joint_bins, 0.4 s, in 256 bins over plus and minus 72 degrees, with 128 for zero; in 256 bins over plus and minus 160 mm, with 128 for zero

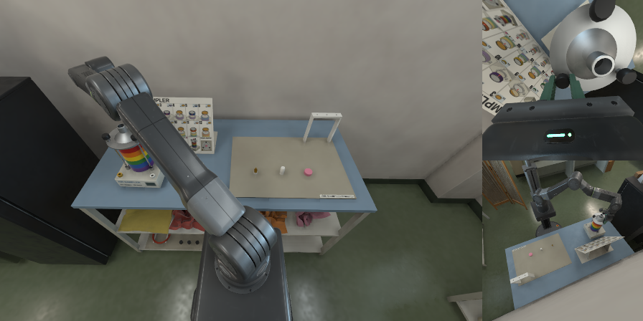R joints -49 65 29 0 86 170, 588 502 1036, 0 0 -100, -85 52 0, 26. Torso joints 533. Base. Head 1 49. Camera -91 5 1571, 65 1 -76, 2 -100 0

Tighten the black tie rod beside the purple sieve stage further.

128 128 128 128 128 128 87 128 128 128 128 128 128
